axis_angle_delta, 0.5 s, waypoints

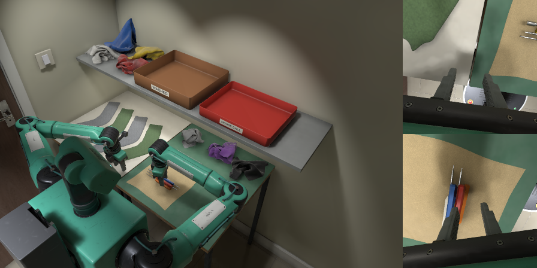R 467 88 851, 5 -1 -100, -91 -40 -5, 36. L 399 314 854, 10 0 -99, 1 -100 0, 46. Base. Camera -193 -590 1960, 61 44 -66, 60 -80 3

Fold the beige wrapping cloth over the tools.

right position: -3.9 -3.6 -0.1; rotation: -0.09 -0.12 0.99 28.1
left position: -0.1 -3.3 -2.0; rotation: -0.13 -0.99 -0.03 2.8; gripper: 4.3
base: 0.0 0.0 0.0
